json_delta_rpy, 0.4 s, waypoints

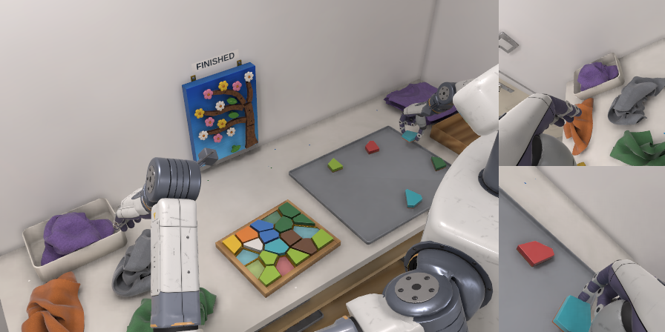R 415 -699 68, 0 0 -100, 97 -23 0, 25, tips 15 19 124, 15 73 125, 6 43 66, -9 40 59, -21 40 53. L 564 284 358, 0 0 -100, -100 0 0, 96, tips 15 12 123, 21 -106 124, 4 -106 125, -12 -107 122, -28 -104 102. Base. Camera 13 650 1028, 49 -59 -63, -79 -61 -5

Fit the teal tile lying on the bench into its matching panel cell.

{"right": {"position": {"x": 20.2, "y": 93.9, "z": 0.4}, "rotation": {"roll": 0.1, "pitch": -0.1, "yaw": -0.1}, "grip": 0.10, "thumb": {"thumb_x": 1.2, "thumb_y": 11.2, "thumb_z": -1.6}, "index": {"index_x": 1.2, "index_y": -12.0, "index_z": -2.0}, "middle": {"middle_x": 0.0, "middle_y": 0.5, "middle_z": -2.7}, "ring": {"ring_x": -0.5, "ring_y": 1.3, "ring_z": -2.2}, "little": {"little_x": 0.1, "little_y": 0.8, "little_z": -1.1}}, "left": {"position": {"x": 0.6, "y": -0.2, "z": -0.2}}, "base": {"forward": 0.0, "left": -0.1, "turn_left": 0.0}}
